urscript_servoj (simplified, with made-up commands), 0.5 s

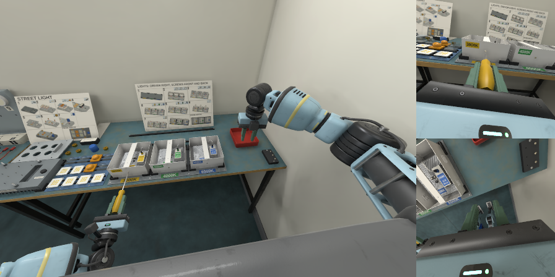R joints 88 36 -74 75 79 -96 47, 556 -257 214, -1 1 -100, -16 -99 -1, 33. L joints 56 54 -115 99 -63 -81 -47, 431 329 45, 100 0 1, 0 -99 -11, 26. Torso joints 506. Base. Head -8 42. Camera 111 -11 638, 74 -10 -67, -14 -99 0
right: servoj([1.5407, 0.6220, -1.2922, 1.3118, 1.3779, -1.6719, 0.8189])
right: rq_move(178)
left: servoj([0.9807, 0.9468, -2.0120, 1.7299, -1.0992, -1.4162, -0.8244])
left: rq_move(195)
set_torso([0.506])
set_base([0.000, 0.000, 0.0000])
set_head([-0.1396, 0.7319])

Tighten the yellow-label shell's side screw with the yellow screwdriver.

left: servoj([0.9957, 0.9540, -2.0778, 1.7557, -1.1095, -1.4691, -1.2345])
left: rq_move(254)
set_base([0.000, 0.000, 0.0005])
set_head([-0.1414, 0.7299])
